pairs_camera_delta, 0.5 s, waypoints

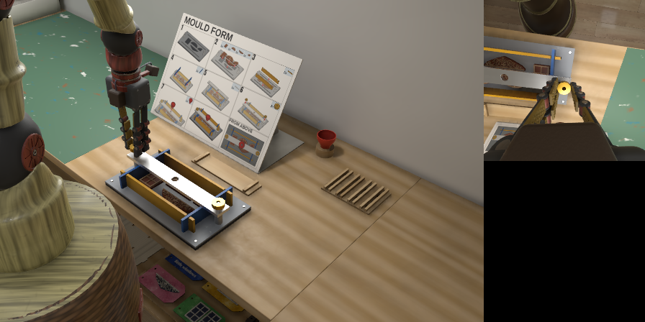R -259 -42 1292, -2 80 60, -84 -34 42, 27. Base. Camera 834, 1 -80 -60

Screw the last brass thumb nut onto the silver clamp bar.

position x=+0 y=+4 z=+4 rotation rx=+0.0 ry=+0.1 rz=-0.1 grip=-8 | base forward=+0 left=+0 turn_left=+0.0
